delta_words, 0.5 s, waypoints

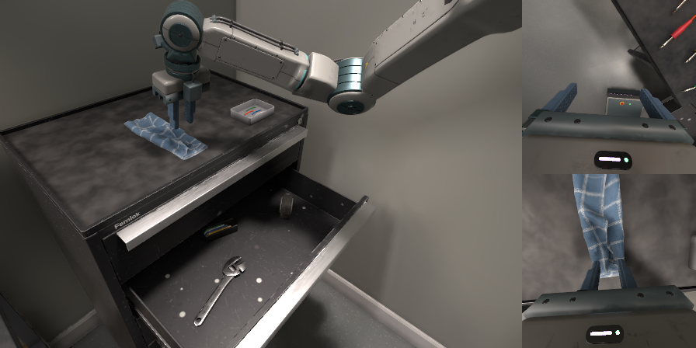R -166 335 620, -15 98 14, 67 0 74, 30. L -280 373 -147, 0 100 0, -7 0 100, 110. Camera 715, 3 61 79, 100 -5 0

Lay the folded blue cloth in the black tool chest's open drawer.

R left 48 down 28 away 2 tipnear 19 ccw 3 tipleft 9 L right 0 tipaway 0
